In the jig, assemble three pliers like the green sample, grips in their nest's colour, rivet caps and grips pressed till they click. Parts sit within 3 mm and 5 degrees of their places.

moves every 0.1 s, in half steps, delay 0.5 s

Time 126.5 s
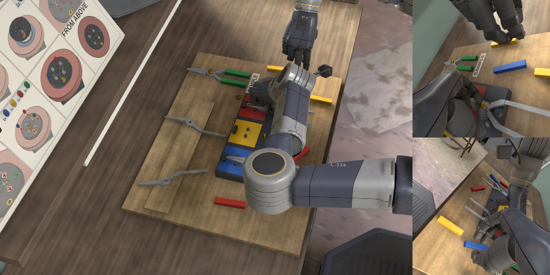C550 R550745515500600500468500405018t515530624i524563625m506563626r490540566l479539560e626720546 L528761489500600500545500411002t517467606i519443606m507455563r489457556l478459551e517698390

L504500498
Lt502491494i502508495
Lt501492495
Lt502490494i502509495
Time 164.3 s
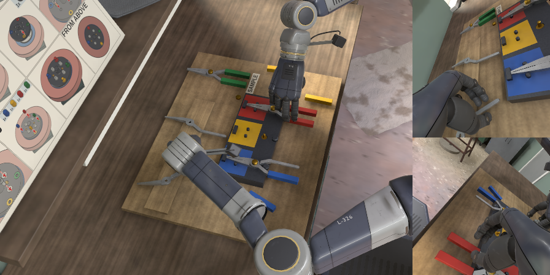C550 R540752479505600498469500405019t514530625i523564626m506564625r490540566l479539559e606692550 L479762445500600500508500400017t515469625i524437625m506437625r490459566l478461559e521708355

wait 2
Lt500495500i500504500m500504500
hold
Lt500495500i500504500m500505500
Lt500495500i500505500m500505500
Lt500495500m500505500
Lt500495500i500505500m500505500
Lt500498499i500501500m500501500
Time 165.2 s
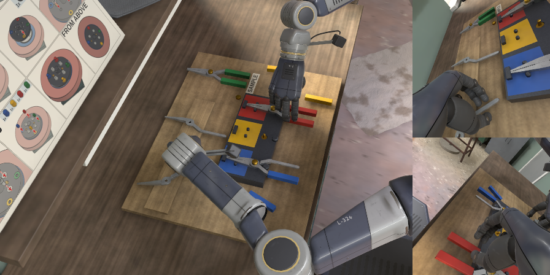C550 R540753480505600498469500405019t514530625i523564626m506564625r490540566l479539559e606692550 L479763445500600500508500400016t515469625i524437625m506438625r490459566l478461559e521708355

Lt501491497i499503499m500503498r500500499l501500499
Lt501484494i498506497m500506496r500500497l501500497
Lt502480492i498509496m500509495
L501496497r500500497
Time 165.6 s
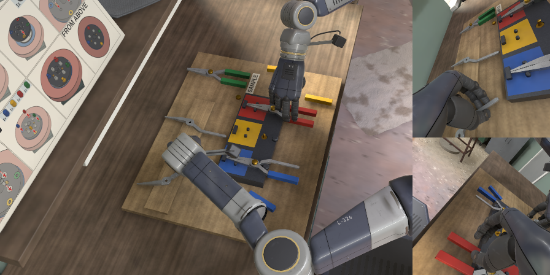C550 R540753480505600498469500405019t514530625i523564626m506564625r490540566l479539559e606692550 L479763445500600500508500400005t515463625i524443625m506443625r490459566l478461559e521708355

L503488496r500500497l501500498
L502478499l501500498
L502468499r500500497l500500498
L502464499l500500498
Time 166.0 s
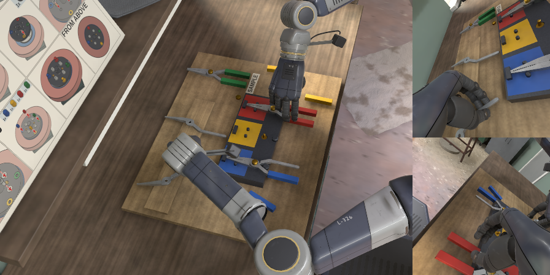C550 R540753480505600498469500405019t514530625i523564626m506564625r490540566l479539559e606692550 L479763445500600500508500400003t515462625i524444626m506444625r490459565l479461559e521708355

L502466499r500499497l500500498
L502476499
L502488499r500499498l500499498
hold
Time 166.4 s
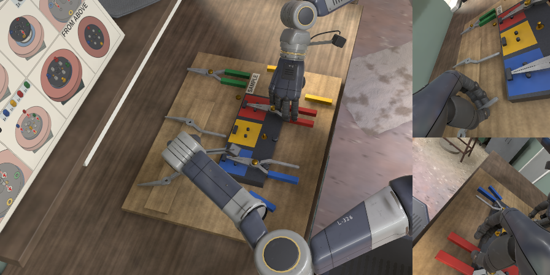C550 R540753480505600498469500405019t514530625i523564626m506564625r490540566l479539559e606692550 L478761444500600500508500400002t515461624i523444625m507444625r490460561l479460555e521707354

hold
R500472504501506502500 L502488499m498509495r499499499l500499499
R499448516501512502500 L507476501e499484498
R494452544501520502500 L526476507501504502500e500486496
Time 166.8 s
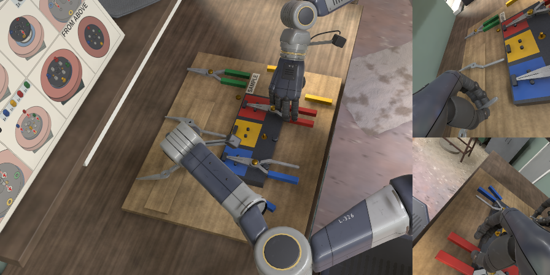C550 R540753480505600498469500405019t514530625i523564626m506564625r490540566l479539559e606692550 L479754444500600500508500400002t515461624i523444625m507444625r490459558l479460553e521704354

R488470572503528501500 L549484515501510502500e503492492
R485488587504534503500 L574492524501514502500e503496492
R483500592502536504500 L592496533500516504500e501498497
R483506592502538504500 L602498535500518504500e499500503
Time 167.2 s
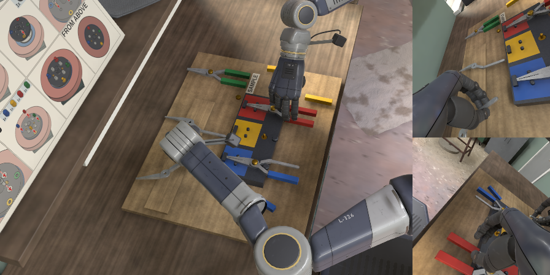C550 R540750480505600499467500405019t514530625i523564626m506564625r490540566l479539559e606691550 L478753444500600500508500400002t515461624i523444625m507444625r490458557l478459552e521704354

R485506587502536504500 L604500534501520502500e497500508
R488504572502530504500 L604500534501520502500e494494514
R491502552502522504500 L602498535502518504500
R496500527501512502500 L602498535500518504500
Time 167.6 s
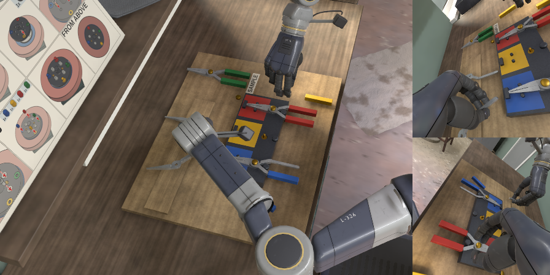C550 R537743494503600499449501414019t514530625i523564626m506564625r490540566l479539559e616686551 L488750448499600501501501400002t515461624i523444625m505444625r490458556l478459551e521701352

L601498533500518504500e489494535
L595502531500518504500e488490538
L585506528501516502500e490494541
L558518519501510502500
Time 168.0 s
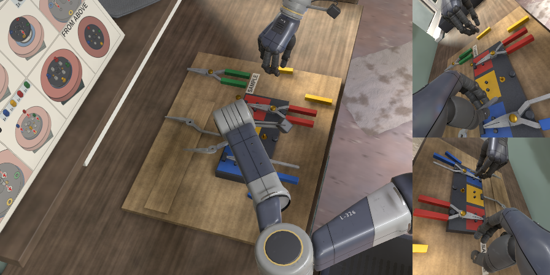C550 R534745513501600499429500430019t514530625i523564626m506564625r490540566l479539559e625686552 L510750456496600501487501401002t515461624i523444625m505444625r490458556l478459551e520700353

L529528507501506502500
L512522501
hold
hold
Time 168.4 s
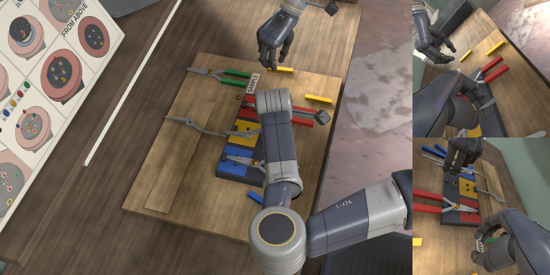C550 R533745517500600499425500434019t514530625i523564626m506564625r490540566l479539559e626686552 L529750462493600502475500403002t515461624i523444625m505444625r490458556l478459551e518698361

hold
hold
L501498497
L500498496
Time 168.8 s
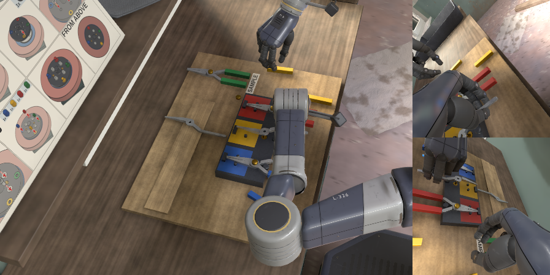C550 R533745516500600500425500434019t514530625i523564626m506564625r490540566l479539559e626686552 L540755466492600502468500405002t515461624i523444625m505444625r490458556l478459551e517700365

hold
hold
Lt501482493m500509496r500499499
hold
hold
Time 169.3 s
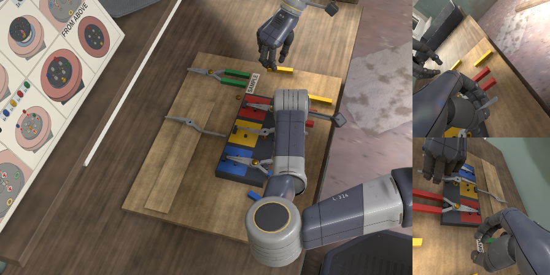C550 R533745516500600500425500434019t514530625i523564626m506564625r490540566l479539559e626686552 L540755466492600503468500405001t515461624i523444625m505444625r490458556l478459551e517700365

L500500500499502498500
L500502500498504496500
L502506499498504496500
L503508496
L503510496
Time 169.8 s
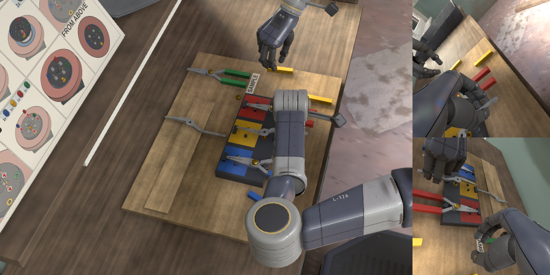C550 R533745516500600500425500434019t514530625i523564626m506564625r490540566l479539559e626686552 L540755466492600503468500405002t515461624i523444625m506444625r490457556l478459551e518700365

L501512497
L501512497
L501510497
L499506498
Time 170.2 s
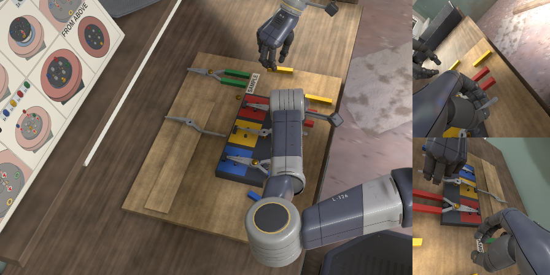C550 R533745516500600500425500434019t514530625i523564626m506564625r490540566l479539559e626686552 L540755466494600502466500406002t515461624i523444625m506444625r490457556l478459551e518701365

hold
L502500499
hold
hold
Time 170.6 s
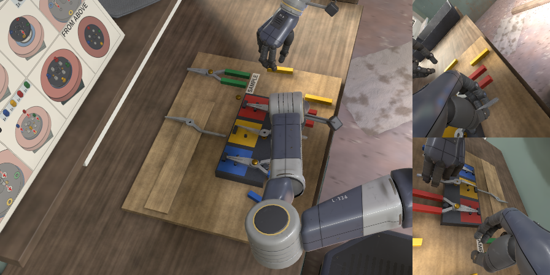C550 R533745516500600500425500434019t514530625i523564626m506564625r490540566l479539559e626686552 L540758466495600501466500406002t515461624i523444625m506444625r490457556l478459551e518703365

hold
L501498497
L498498496
hold
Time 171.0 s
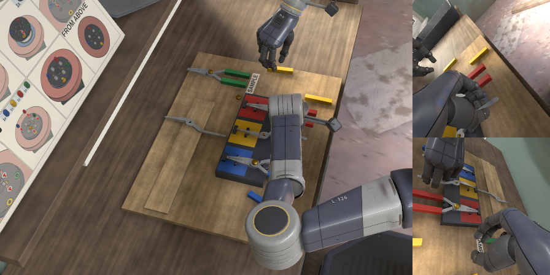C550 R533745516500600500425500434019t514530625i523564626m506564625r490540566l479539559e626686552 L540759466494600502466500406002t515461624i523444625m506444625r490457556l478459551e518703365

L503500496
hold
L504498498
L503498501
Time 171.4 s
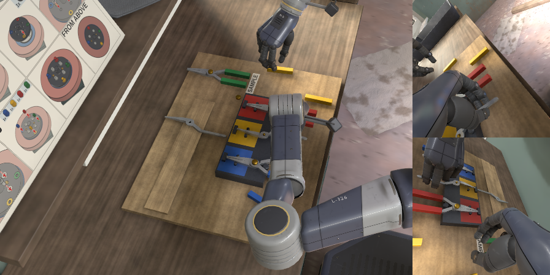C550 R533745516500600500425500434019t514530625i523564626m506564625r490540566l479539559e626686552 L540759466495600502466500406002t515461624i523444625m506444625r490457556l478459551e518704365

hold
hold
hold
hold
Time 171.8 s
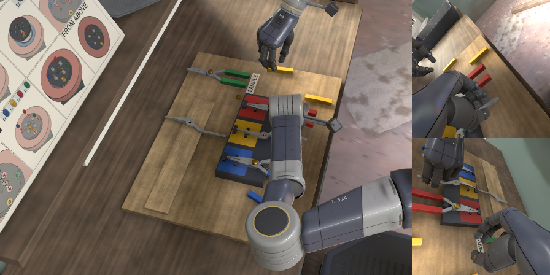C550 R533745516500600500425500434019t514530625i523564626m506564625r490540566l479539559e626686552 L540759466494600502466500406002t515461624i523444625m506444625r490457556l478459551e518704365

Lt501491497i499504499m500505498
Lt501500500i500501500m500501500
Lt500502500i500499500m500499500
Lt500502500i500497500m500497500
Lt500503500i500496500m500496500
Lt500506500i500494500m500494500r500501502l500501501
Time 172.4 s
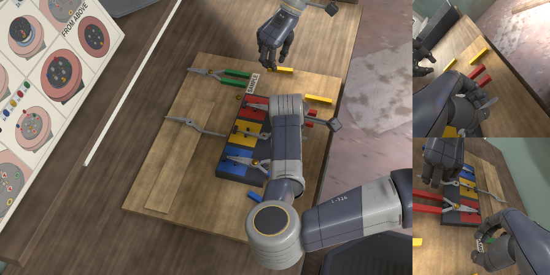C550 R533745516500600500425500434019t514530625i523564626m506564625r490540566l479539559e626686552 L540759466495600502466500406002t515461624i523444625m506444625r490457556l478459551e518704365

Li500496500r501503503l501503503
Lr500502506l501502505
Lr500501504
hold
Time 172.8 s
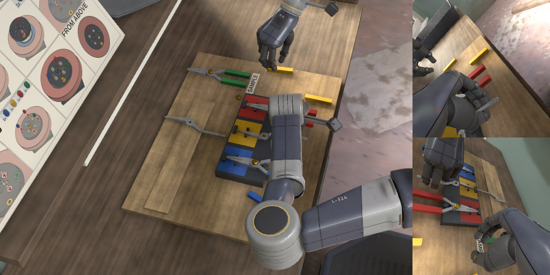C550 R533745516500600500425500434019t514530625i523564626m506564625r490540566l479539559e626686552 L540759466495600502466500406007t515464625i523442625m506442626r490457556l478459551e518704365

Lr500499504l500500502
Lm501500500
Ll500500502
Lr500500502
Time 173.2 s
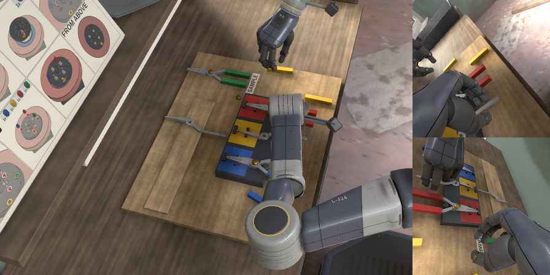C550 R533745516500600500425500434019t514530625i523564626m506564625r490540566l479539559e626686552 L540759466495600502466500406017t515469625i523437625m506437626r490460560l479461555e518704365

Lr500501501l501500502
R488500486502496499500t501500500 L501490497r500501501e498490501
R467500468502488499500 L501474497e497484499
R446500449500482500500 L500452496e496472497
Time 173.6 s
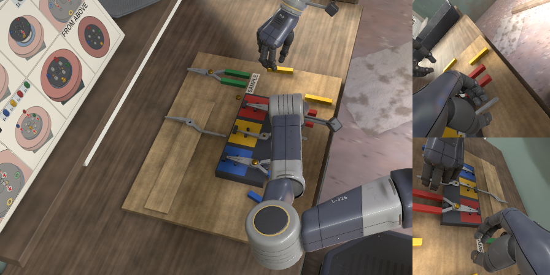C550 R533745516500600500425500434019t514530625i523564626m506564625r490540566l479539559e626686552 L540759466494600502466500406017t515470625i523437625m506437626r490459565l478461557e518704365

R432502434501478502500 L499432494e496464497
R426502428501476502500 L491432478499500498500e500470479
R426500428500476500500 L475450448e511490447
R426500428500476500500 L460474424501498497500e521502424
R428502427501476502500 L456494412500498496500e529514417
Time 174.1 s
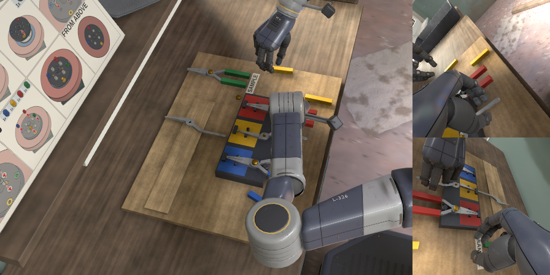C550 R530745513501600500428501431019t515530625i523564626m506564625r490540566l479539559e621686552 L540757466494600502466500406017t515470625i523437625m507437626r490460566l479461559e518702365

R428502427501476502500 L453504407e536524418
R427500430501476502500 L452506408498498496500e540524422
R432512434500478500500 L453506412498498496500e541518431
R441526443498480501500 L454506413498498496500e541514440
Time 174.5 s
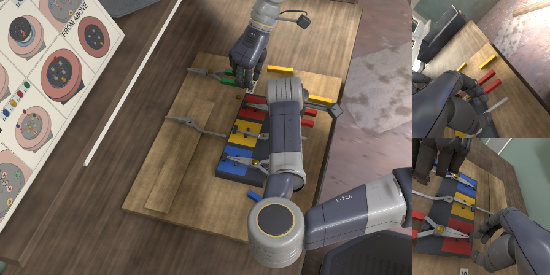C550 R516746501500600500439500421019t515530625i523564626m506564625r490540566l479539559e599688547 L538745463495600501466500406017t515470625i523437625m507437626r490460566l479461559e518696360

R456538460499486503500 L462504423e535510455
R478546480501492502500 L472502442e526506468
R495538494 L484502465497500499500
R501518502 L495500487
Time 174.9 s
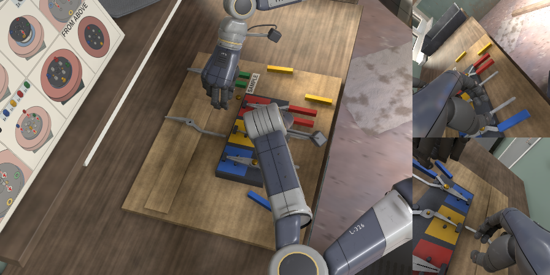C550 R497746484500600501457501410019t515530625i523564626m506564625r490540566l479539559e577691535 L526744441498600501468500405017t515470625i523437625m507437626r490460566l479461559e526700341

hold
R503498501 L501498502500500500500
hold
L503500501
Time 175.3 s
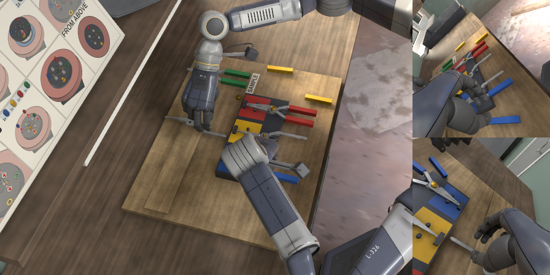C550 R487753474500600500467500405019t515530625i523564626m506564625r490540566l479539559e565697523 L518745426500600501468501405017t515470625i523437625m507437626r490460566l479461559e534702329

R504502500500498500500
R504510500
R504518498498498501500
R502520499
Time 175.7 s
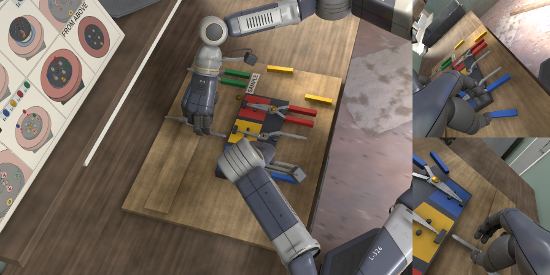C550 R487757474500600500468500405019t515530625i523564626m506564625r490540566l479539559e565698522 L517745423500600500468500405017t515470625i523437625m507437626r490460566l479461559e535702329

R503518501
R503514501
R503506501
hold
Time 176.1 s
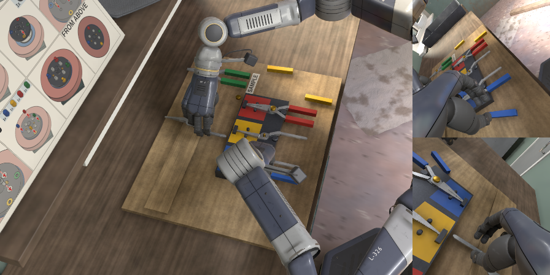C550 R487758474500600500469500405019t515530625i523564626m506564625r490540566l479539559e565699522 L517745423500600500468500405017t515470625i523437625m507437626r490460566l479461559e535703329

hold
hold
hold
hold
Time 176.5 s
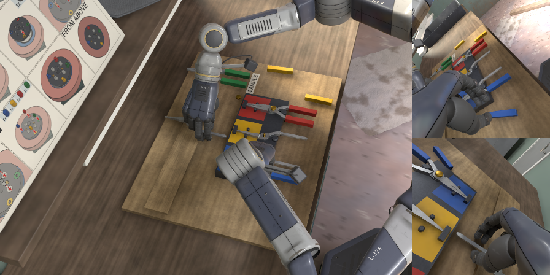C550 R487762474500600500469500405019t515530625i523564626m506564625r490540566l479539559e565702521 L517745423500600500468500405017t515470625i523437625m507437626r490460566l479461559e535703329

R503498501
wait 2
Rt500506500i501494500m500495500
hold
Rt500506500i500494500m500495500
Rt500505500i500493500m500495500
Rt500505500i500494500m500495500
Rm500495500
Rt500503499i499496499m500499499
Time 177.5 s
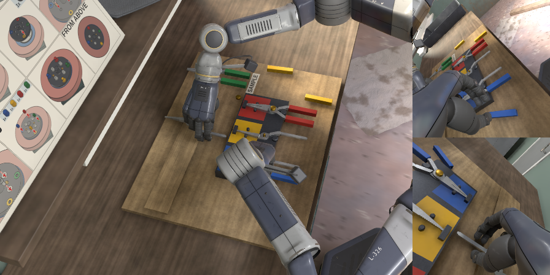C550 R487762474500600500469500405019t515530625i523564626m506564625r490540566l479539559e565702522 L517745423500600500468500405017t515470625i523437625m507437626r490460566l479461559e535703329

Rt501510497i498494498m500497498r500500499l500500499
Rt501518493i498491496m500494496r500500497l501500498
Rt502522491i497489495m500491495l501501497
R503492501t502521492r500500497
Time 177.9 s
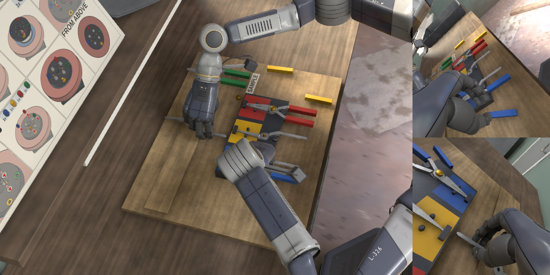C550 R487762474500600500469500405005t515536625i524555626m506556626r490540566l479539559e565702522 L517745423500600500468500405017t515470625i523437625m507437626r490460566l479461559e535703329

R503482501m499491496r500500497l501500497
R504462500l500500498e496476502
R506444499t503520492i498490496r500500497l500500498e501464506
R529442491501500502500r500500497l500500498
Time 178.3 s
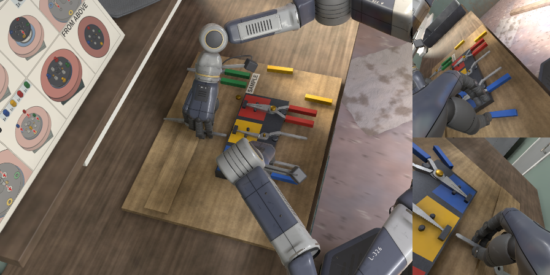C550 R487762474500600500469500405003t515537625i524554626m506556625r490540565l479539558e565702522 L517745423500600500468500405017t515470625i523437625m507437626r490460566l479461559e535703329

R566460479
R594478469502502504500r500501497l500501498e553478558
R606490465e558476555
R609498463499502503500e556480547
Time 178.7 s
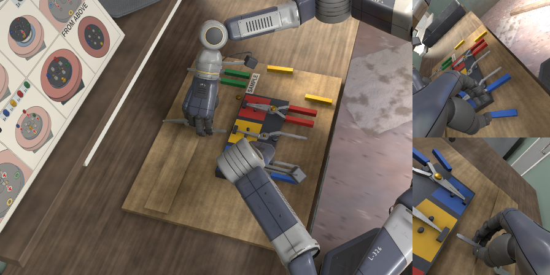C550 R487758474500600500469500405002t514538625i524554626m506556625r490540561l479539555e565699522 L517745423500600500468500405017t515470625i523437625m507437626r490460566l479461559e535703329

R608500461500502504500t504520492r499501499l500501499e552478538
R605500463e545478530
R601502465501500502500e540474524
R580512471501500502500m499490495r500501499
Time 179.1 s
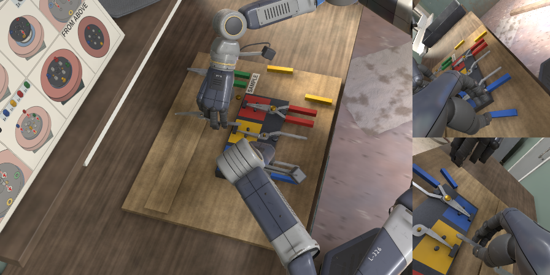C550 R499749470498600501469500405002t514538624i524553626m506556626r491540558l479540553e573693532 L517745423500600500468500405017t515470625i523437625m507437626r490460566l479461559e535703329

R548526484
R521526493
R508514498
hold
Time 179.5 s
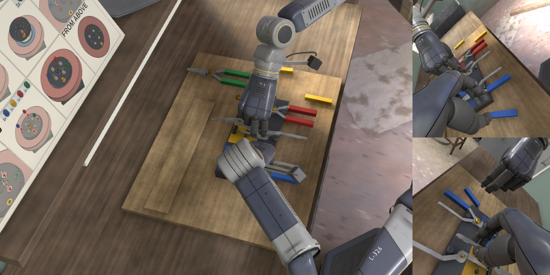C550 R519749463495600502467500406002t515538624i524554626m506556626r490542557l479541551e585687541 L517745423500600500468500405017t515470625i523437625m507437626r490460566l479461559e535703329

hold
R502502499498508501500
R502506499498514501500
R502510499500510500500
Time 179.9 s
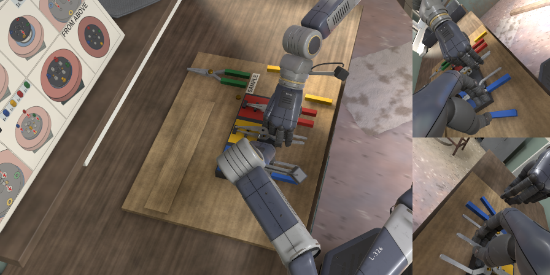C550 R534754458494600502467500406002t515538625i524554626m506556625r490542556l478541551e589686543 L517745423500600500468500405017t515470625i523437625m507437626r490460566l479461559e535703329

R502512499500504500500e497496499
R502512499
R503510501
R502508499501500502500
